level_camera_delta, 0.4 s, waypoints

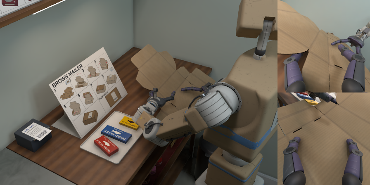R 272 1044 1384, -93 32 -16, -26 -29 92, 126, tips 0 -75 145, 0 75 146. L 140 970 1359, 46 7 89, 89 -10 -45, 86, tips 0 49 146, 0 -54 146. Base. Camera 1058, 0 58 81, 100 0 0

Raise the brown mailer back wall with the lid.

R498506502484500473500t500502502i500498501 L506520496502503520486t500501500i500510501 B500500500
